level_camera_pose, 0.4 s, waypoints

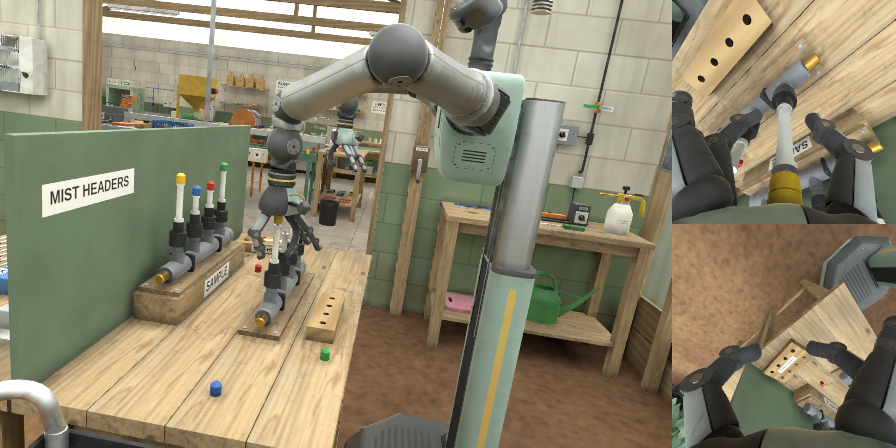R 38 200 1798, -1 100 0, 69 0 -72, 47, tips 0 -33 129, 23 103 129, 0 31 130, -23 103 129. L -97 314 1037, 1 100 0, -80 0 -60, 50, tips 0 35 145, 23 -98 132, 0 -33 147, -23 -100 131. Base. Camera 483, 3 22 97, 99 -12 0
R509550699499600500569500428047t500500500i500500500m500500500r500500500 L476578509501600500420500440050t500500500i500500500m500500500r500500500 B500500500

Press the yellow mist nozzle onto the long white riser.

R510550700499600500569500428047 L476582509500600500420500440051t500501500i500496497r500497497
